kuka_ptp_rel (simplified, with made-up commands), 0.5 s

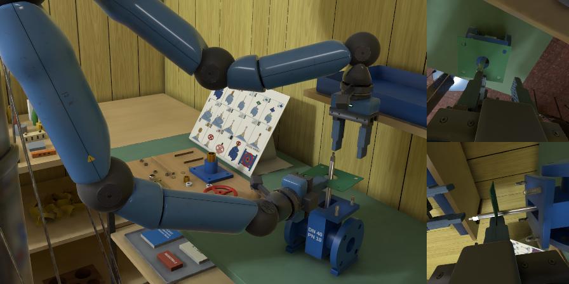R joints -20 12 63 117 -31 -30, 616 84 1000, 68 73 1, 1 0 -100, 0. L joints -12 47 61 0 -108 59, 674 92 1085, 1 0 -100, 73 -68 0, 52. Torso joints 800. Base. Camera 373 -938 1497, 0 93 -37, 100 1 2

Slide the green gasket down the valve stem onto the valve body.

R: PTP_REL {A1 0.00, A2 3.61, A3 -12.37, A4 11.06, A5 -4.80, A6 -13.26}
R: GRIP(0.0)
L: PTP_REL {A1 -0.01, A2 -0.02, A3 0.05, A4 -0.01, A5 -0.03, A6 0.01}
